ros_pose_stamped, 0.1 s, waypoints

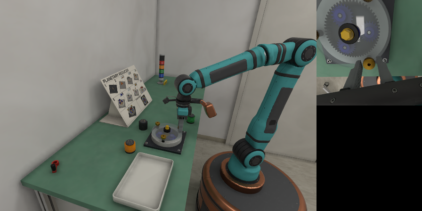R 441 227 71, 0 0 -100, 30 -95 0, 32. Camera 281 969 537, 32 -85 -42, -93 -37 4
pose: {position: {x: 0.4410, y: 0.2265, z: 0.0707}, orientation: {x: -0.988, y: -0.152, z: 0.000, w: 0.000}}
gripper: {position: 0.0319}

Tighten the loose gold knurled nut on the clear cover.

pose: {position: {x: 0.4411, y: 0.2267, z: 0.0709}, orientation: {x: -0.987, y: -0.161, z: 0.001, w: -0.002}}
